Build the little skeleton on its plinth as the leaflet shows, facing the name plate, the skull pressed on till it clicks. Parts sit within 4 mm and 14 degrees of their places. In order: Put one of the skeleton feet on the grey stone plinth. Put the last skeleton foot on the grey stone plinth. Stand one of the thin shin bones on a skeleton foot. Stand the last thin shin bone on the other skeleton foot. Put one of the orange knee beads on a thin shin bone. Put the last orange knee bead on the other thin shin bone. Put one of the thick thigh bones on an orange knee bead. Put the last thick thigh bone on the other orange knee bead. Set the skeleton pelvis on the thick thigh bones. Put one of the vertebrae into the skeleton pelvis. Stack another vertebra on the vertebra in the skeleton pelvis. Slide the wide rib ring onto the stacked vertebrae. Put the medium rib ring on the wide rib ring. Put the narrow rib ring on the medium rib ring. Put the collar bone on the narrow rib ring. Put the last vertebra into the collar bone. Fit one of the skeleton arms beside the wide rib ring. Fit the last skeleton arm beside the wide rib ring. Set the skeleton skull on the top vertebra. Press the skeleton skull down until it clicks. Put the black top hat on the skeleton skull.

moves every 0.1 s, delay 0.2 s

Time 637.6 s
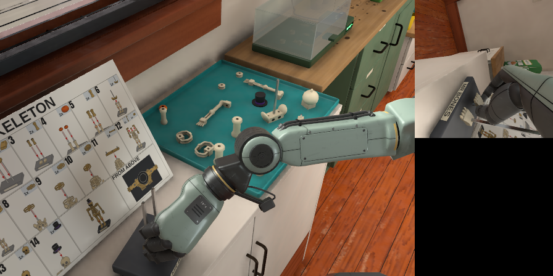C538 R475659371437573526459497409004t520541648i521573650m508554576r487552567e604599397

hold
hold
R500499500t500507498i501493498
Rt500502499i500497499
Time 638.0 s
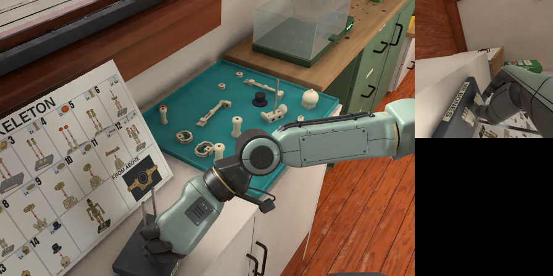C538 R475659371437573526459497409004t520541648i521574650m508554576r487552567e604599397

R500499500t500499500i500501500
R501498500
R504495499t500499500i500501500
R507493497i500501500
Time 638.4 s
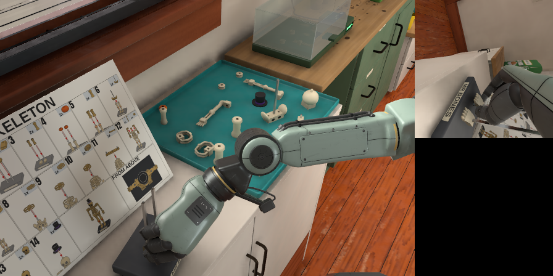C538 R475659371437573526459497409006t520540648i521575650m508554576r487552567e604599397

R509491496t500497500i499503500
R509491496t500494500i499504500m500500502r500498504
R505494498m500498508r500499506
Rt500496500m500499505r500499506
